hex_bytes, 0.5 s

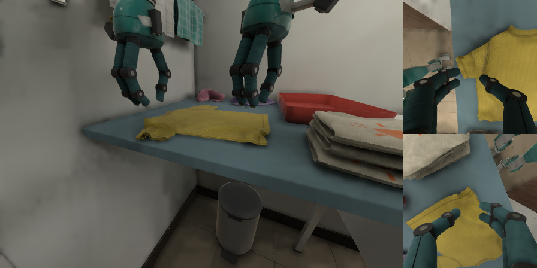R 101 32 254, 0 100 1, -77 0 -63, 34, tips 0 -26 146, 12 25 146, -12 25 147. L -106 35 287, 0 100 0, 44 0 90, 35, tips 0 27 146, 12 -26 147, -12 -26 147. Base. Head 17 23. Camera 123, 0 39 92, 100 0 0

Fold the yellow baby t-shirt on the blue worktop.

81D7E77E180B8023F9B998008008008008008008008008008098317EB7F280D3F4B73800800800800800800800800800800800800800800
